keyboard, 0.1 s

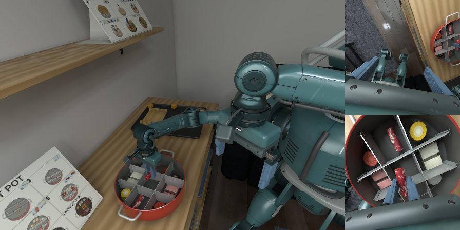R -128 620 559, 1 100 0, -80 0 60, 20. L 132 323 306, 0 100 0, -54 0 84, 110. Base. Camera 725, -3 52 85, 100 6 0

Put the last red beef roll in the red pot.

R> a6 f1 s21 q3 x1
